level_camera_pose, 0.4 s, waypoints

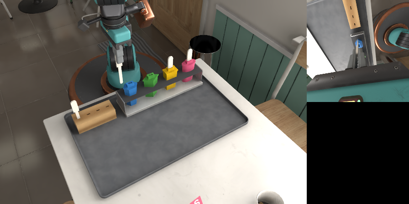R -117 534 681, -1 100 0, -49 0 87, 4. Camera 770, -1 73 68, 100 2 0
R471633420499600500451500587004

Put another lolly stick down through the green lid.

R493631433501600500450500587000
